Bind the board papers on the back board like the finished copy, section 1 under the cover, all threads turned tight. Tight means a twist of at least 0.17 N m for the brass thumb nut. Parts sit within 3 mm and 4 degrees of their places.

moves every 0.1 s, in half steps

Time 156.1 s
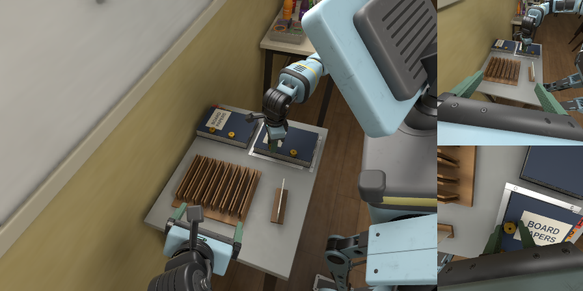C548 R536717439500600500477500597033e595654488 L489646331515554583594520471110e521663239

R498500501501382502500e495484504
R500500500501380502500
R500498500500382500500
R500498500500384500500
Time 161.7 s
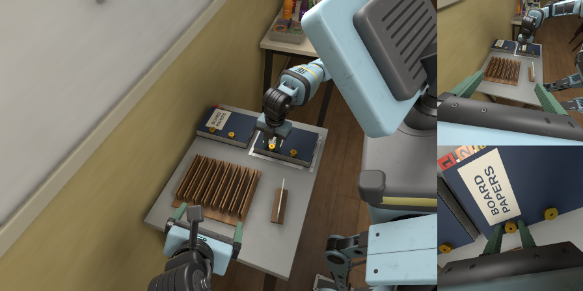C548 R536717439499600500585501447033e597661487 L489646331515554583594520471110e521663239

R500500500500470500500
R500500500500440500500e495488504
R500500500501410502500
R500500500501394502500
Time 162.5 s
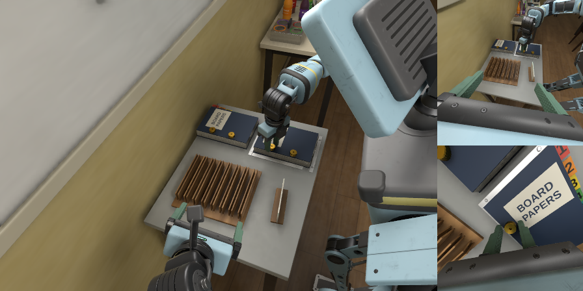C548 R536717439499600500570500572033e596657488 L489646331514554583594520471110e521663239

R500502500501384502500
R500500500501384502500e494484502
R500500500501384502500
R500498500500384500500
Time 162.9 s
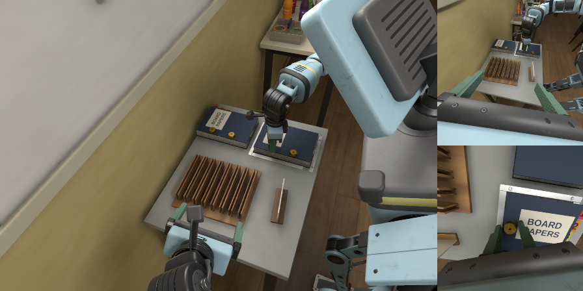C548 R536717439499600500492500600033e595654488 L489646331515554583594520471110e521663239

R500500500500382500500
R500500500501382502500e496486501
R500500500501384502500
R500500500501384502500
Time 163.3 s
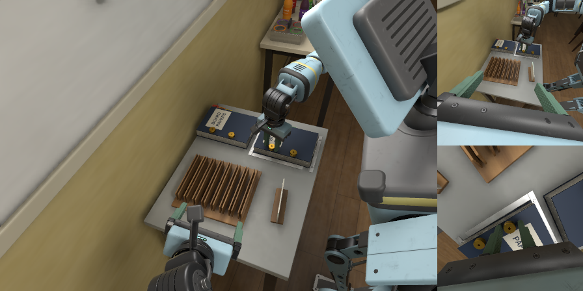C548 R536717439500600500419499559033e594652489 L489646331514554583594520471110e521663239

R502500499501384502500
R500500500501386502500e496486501
R500500500500400500500
R500500500500422500479
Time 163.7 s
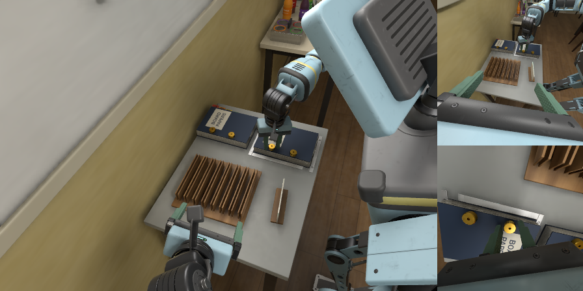C548 R536717439499600500400500492033e594649489 L489646331514554583594520471110e521663239

R500500500500456500500
R500500500500484500500
hold
hold
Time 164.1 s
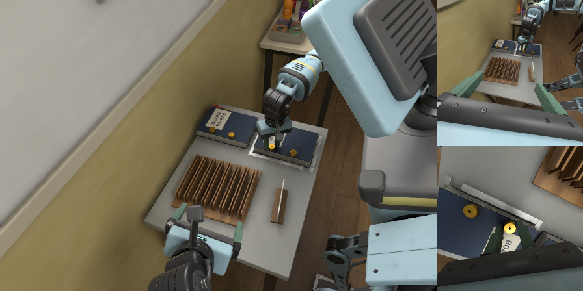C548 R536717439500600500404500473025e594649489 L489646331515554583594520471110e521663239

R500500500500500500500
hold
hold
R500500500500504500500
R500500500500532500500
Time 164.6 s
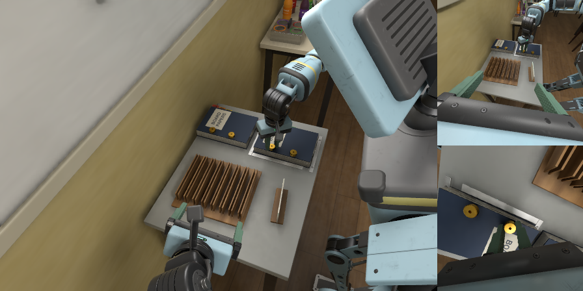C548 R536717439500600500403500477024e594649489 L489646331515554583594520471110e521663239

R500500500500564500500
R500500500500590500500
R500500500499608498500e502506499
R500500500499614498500
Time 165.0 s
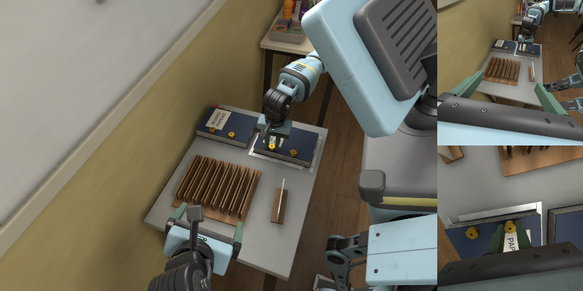C548 R536717439499600500410499544024e594651489 L489646331514554583594520471110e521663239

R500500500499616498500
R498500501499618498500
R498500501499620498500e502508499
R498500501499620498500
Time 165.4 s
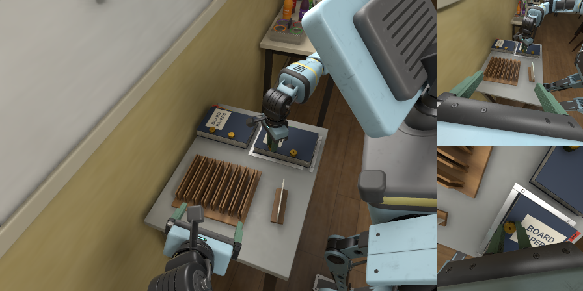C548 R536717439499600501475499597024e595653488 L489646331514554583594520471110e521663239

R498500501497618500500
R498500501497616500500
R498500501497618500500e503508500
R498500501497620500500
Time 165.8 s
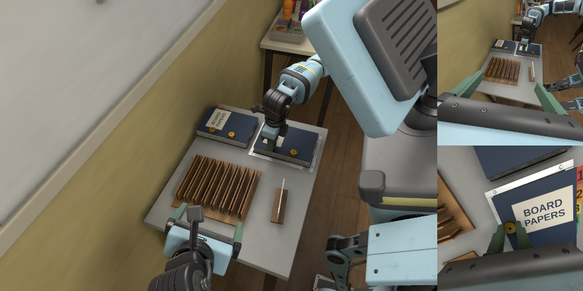C548 R536717439500600501557500582024e595656488 L489646331515554583594520471110e521663239

R498500501497618500500
R498500501499620498500
R498500501499618498500e503510497
R500500500499602498500
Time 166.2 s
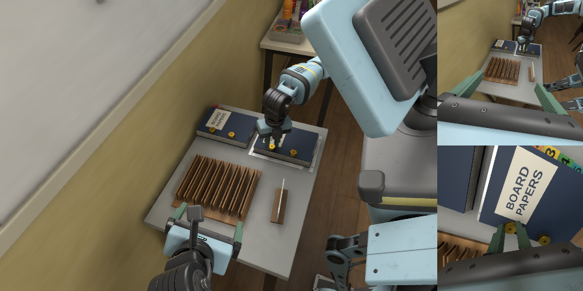C548 R536717440500600500599500512023e596659488 L489646331514554583594520471110e521663239

R499500498500582500500
R499500498500550500500
hold
hold
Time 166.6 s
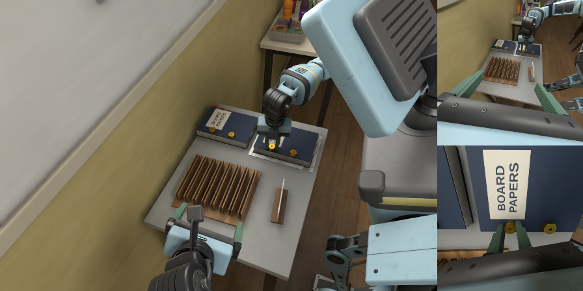C548 R536717439500600500599500483024e597660487 L489646331514554583594520471110e521663239

hold
R499500498500502500510
hold
hold
hold
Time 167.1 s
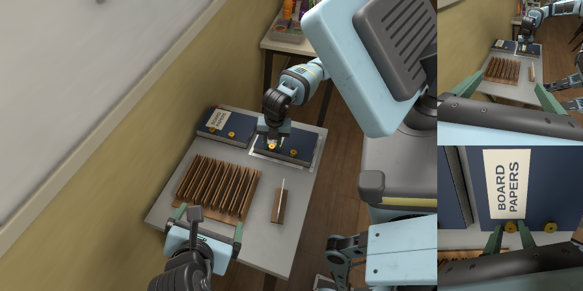C548 R536717439500600501598500482034e596660487 L489646331514554583594520471110e521663239

R501490502500500500504
R501470502500498500500
R504464499500490500500
R510476494500476500500
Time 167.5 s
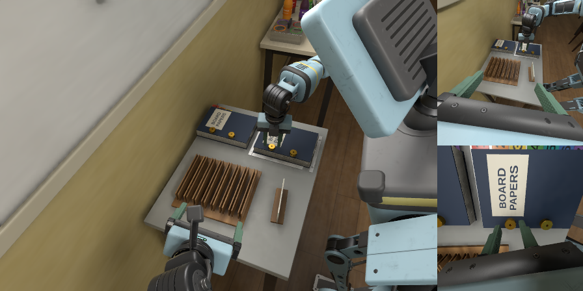C548 R536712439500600500599500485038e596658488 L489646331514554583594520471110e521663239

R518490493500462500500
R522498492500450500500
R528500489500436500500e512486508
R534502487501424502500
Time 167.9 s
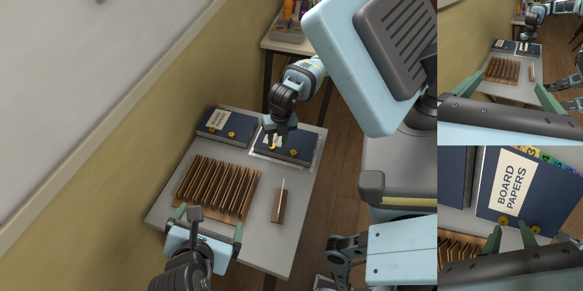C548 R541711437500600500598500521038e598656489 L489646331515554583594520471110e521663239

R537500484501416502500
R540502482500412500500
R537500484500414500500
R534500487500424500500
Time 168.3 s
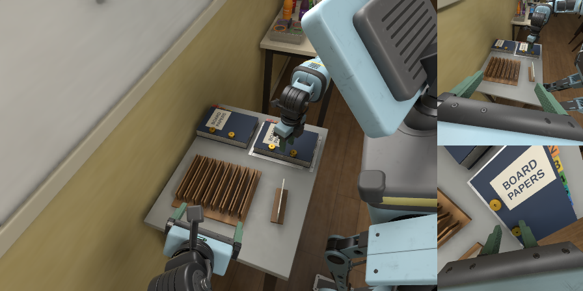C548 R548711434500600501572500569038e602655490 L489646331515554583594520471110e521663239

R528500489500438500500
R523500490500450500500e507490505
R516506494500464500500
R510514496500476500500
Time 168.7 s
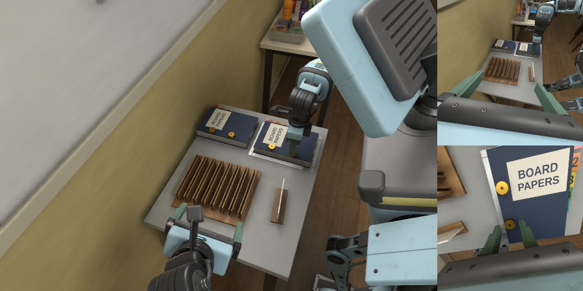C548 R554712432499600501533500594038e603654491 L489646331515554583594520471110e521663239

R505516496500488500500
hold
hold
hold
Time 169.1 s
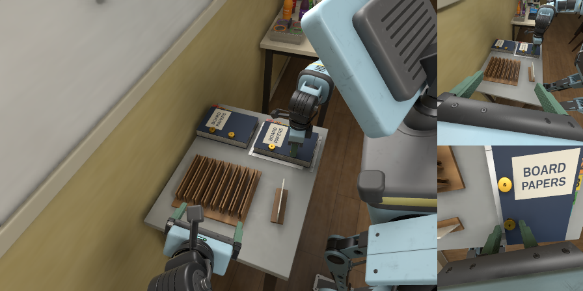C548 R555714431499600501528500596038e603654491 L489646331515554583594520471110e521663239

R500514500
R499524498500500500474
R499520498
hold
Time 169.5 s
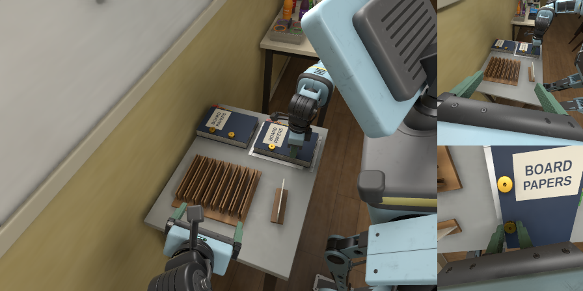C548 R554717431500600501528499596024e603656490 L489646331514554583594520471110e521663239

hold
R500502500500504500500
R500502500500526500500
R500502500499550498500
